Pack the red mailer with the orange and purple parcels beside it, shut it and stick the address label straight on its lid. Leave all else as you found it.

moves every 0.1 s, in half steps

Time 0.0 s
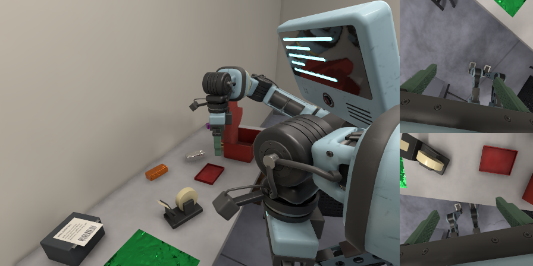C524 R511584411499600500515500599110e558548470 L525584305499600500515501599110e575527245

hold
R500496500 L500496500
R500484500e490510501 L500484500e504484500
R503470499e485510498 L502470501e508468503
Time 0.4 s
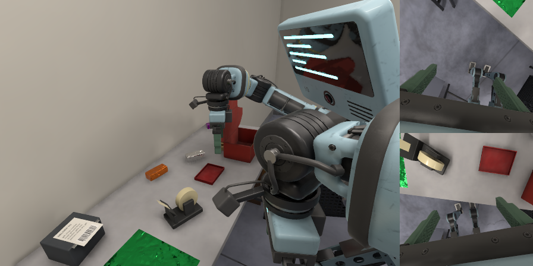C524 R512581411499600500515500599110e557549470 L525582305499600500515501599110e575526245

R503460499e489498495 L502460501e510458504
R500452500e489490491 L501452498500500500500e508456505
R500452500e494482491 L500454500e507456504
R500460500502500501500e497478493 L500460500e505458503
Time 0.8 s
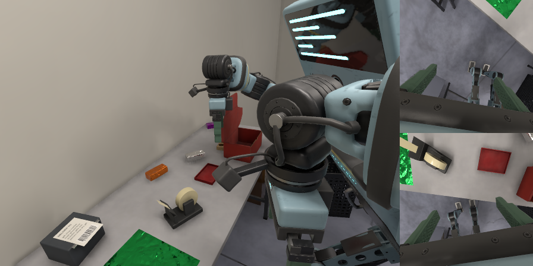C524 R512570411499600500515500599110e555547468 L526572305499600500515501599110e577516247

R500462500e499476494 L500462500e505460503
R500460500e499476494 L500460500e505460503
R498462499e499474494 L500460500e505460503
R500462500e499472494 L500460500e503460502
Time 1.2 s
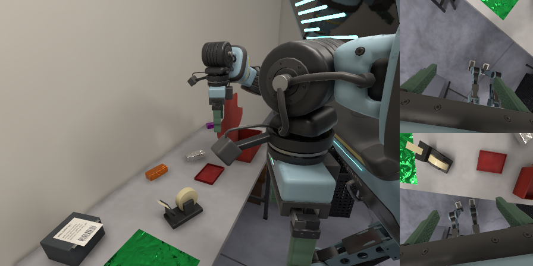C524 R512562411499600501515500599110e555541467 L526562305499600500515501599110e578507247

R500462500e500472496 L500462500e503460502
R500460500e500470496 L499462502e505460503
R500462500e500472496 L499464502e503462502
R500464500e500470496 L498462499e503460502
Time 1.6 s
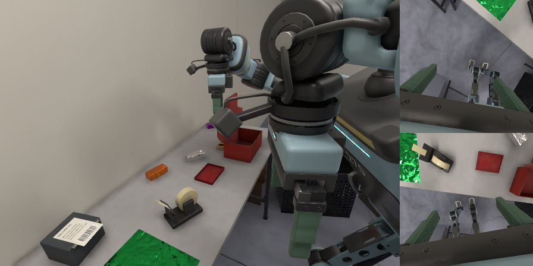C524 R512553411499600501515500599110e555535465 L526554305499600500515501599110e579498248

R498464499e504466498 L498462499e503458502
R498470499e506464499 L500468500e502458501
R497482501498500499500e504474500 L500482500e499466502
Le497484501
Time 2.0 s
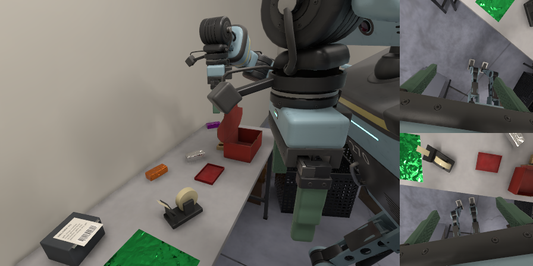C524 R511547411499600500515500599110e555527465 L525548305499600499515501599110e579490249

R499502502 L497502501
hold
hold
hold
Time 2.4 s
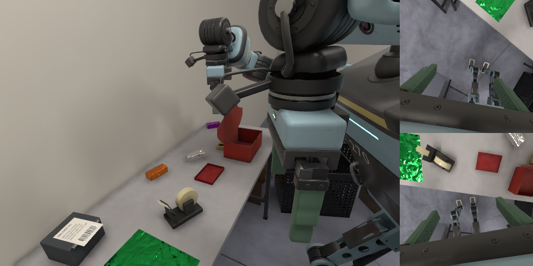C524 R511548411499600500515500599110e555528465 L525549305499600500515501599110e578489249

hold
B502497498
B504493493
B507488489
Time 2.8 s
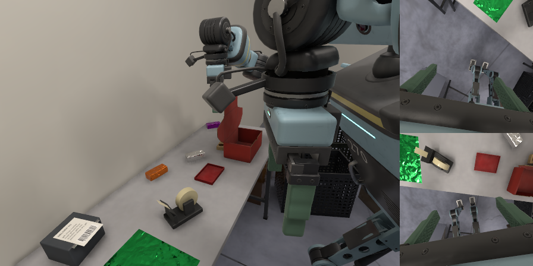C524 R511548414499600500516500599110e556527467 L524549308499600500516500599110e577489251

B510483484
B513478480
B516474477
B518470474
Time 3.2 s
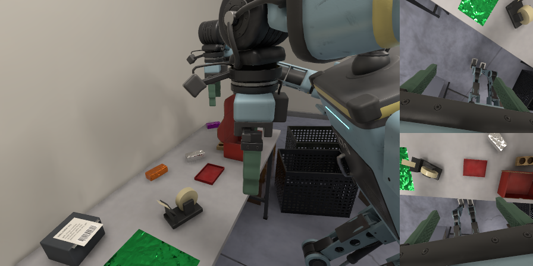C524 R511548433499600500523500597110e558527481 L516548327499600500523500597110e567489264

B519468471
B520466469
B520464468
B521463467
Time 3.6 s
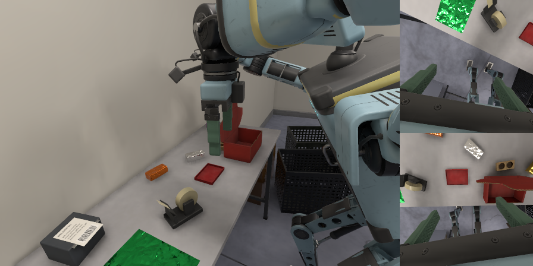C524 R512548462499600500532500595110e564527504 L507549355499600500532501595110e552489287

B521463467
B520464468
B520466470
B519468471
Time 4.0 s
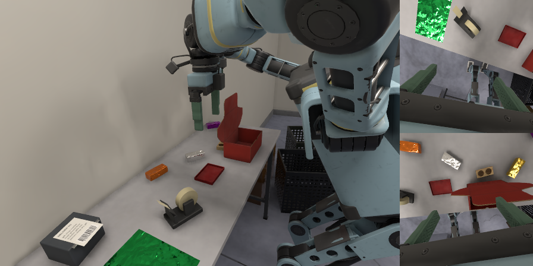C524 R517548490499600500541500591110e572527528 L501548385499600500541501591110e539489313

B517471474
B515474477
B513478480
B510483484
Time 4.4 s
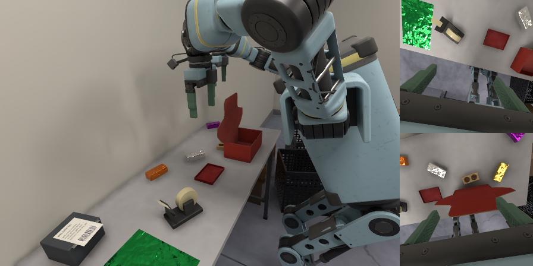C524 R521548510499600500547500588110e580527545 L499548406499600500547501588110e531489333

B507488489
L500500496 B504493493
hold
hold
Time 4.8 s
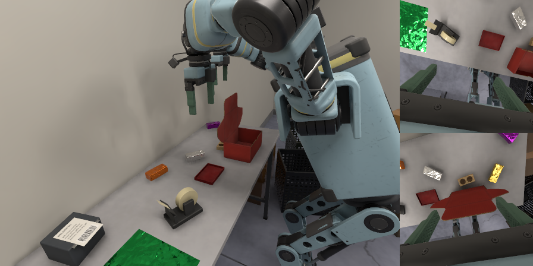C524 R523548515499600500549500587110e583527550 L498548411499600500549501587110e529489339

hold
hold
hold
hold
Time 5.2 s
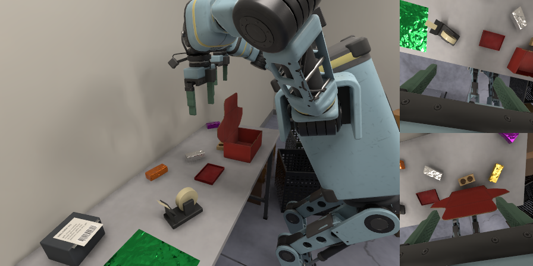C524 R523548514499600500549500587110e583527549 L498548410499600500549501587110e529489339

R499500497
R499500494496502502500
R499502490491506504500e506502506
R501502487486510503500e514494508
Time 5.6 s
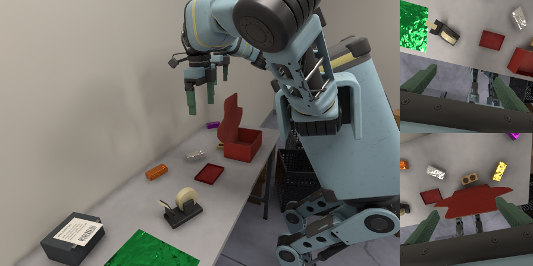C524 R523548513497600496551505586110e584528550 L498548410499600500549501587110e529489339

R500502481482512503500e517492511
R500500474479516503500e514500511
R500496469474520505500e519498514
R502498466468524502500e523500516
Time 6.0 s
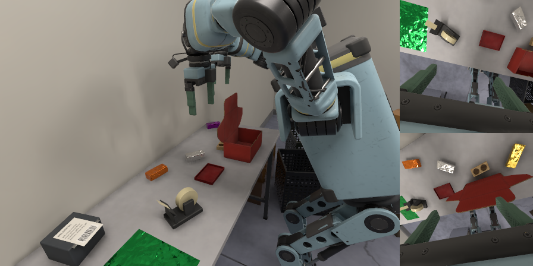C524 R523548507493597478562521575110e587527553 L498548410499600500549501587110e529489339

R502488463464528501500e529496518
R502484459458530500500e531496519
R501476456453534497500e532500520
R501468456449538492500e535498519
